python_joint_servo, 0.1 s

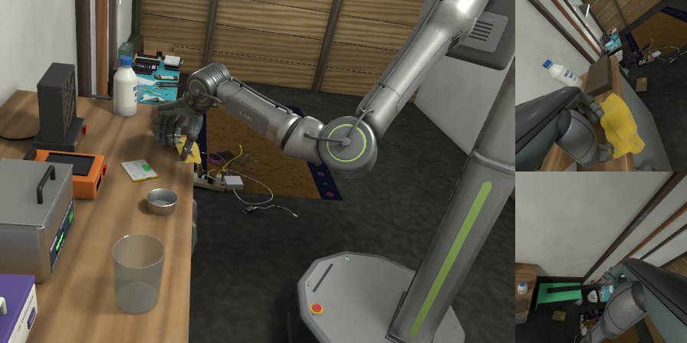R joints 132 14 22 15 -114 20, 672 -22 1725, 0 0 -100, 100 0 0, 114, tips 18 -13 147, 25 124 148, 5 125 149, -15 125 145, -33 123 122. L joints 7 34 93 47 -63 -31, 588 451 818, 6 9 -99, -86 51 -1, 55, tips 18 -23 148, 24 -97 149, 5 -93 149, -15 -90 145, -32 -92 130. Torso joints 841. Camera -11 1275 1365, 36 -79 -50, -85 -49 17
right.servo_j([2.306, 0.244, 0.380, 0.264, -1.990, 0.352])
right.gripper.move(0.114)
right.move_thumb(0.018, -0.013, 0.147)
right.move_index(0.025, 0.124, 0.148)
right.move_middle(0.005, 0.125, 0.149)
right.move_ring(-0.015, 0.125, 0.145)
right.move_little(-0.033, 0.123, 0.122)
left.servo_j([0.125, 0.596, 1.615, 0.824, -1.098, -0.545])
left.gripper.move(0.055)
left.move_thumb(0.018, -0.023, 0.148)
left.move_index(0.024, -0.097, 0.149)
left.move_middle(0.005, -0.093, 0.149)
left.move_ring(-0.015, -0.090, 0.145)
left.move_little(-0.032, -0.092, 0.130)
torso.move(0.841)

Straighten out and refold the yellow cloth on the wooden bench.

right.servo_j([2.311, 0.243, 0.366, 0.263, -1.982, 0.350])
left.servo_j([0.138, 0.614, 1.568, 0.968, -1.147, -0.775])
left.gripper.move(0.057)
left.move_thumb(0.018, -0.020, 0.148)
left.move_index(0.025, -0.096, 0.149)
left.move_ring(-0.015, -0.089, 0.145)
left.move_little(-0.032, -0.091, 0.130)
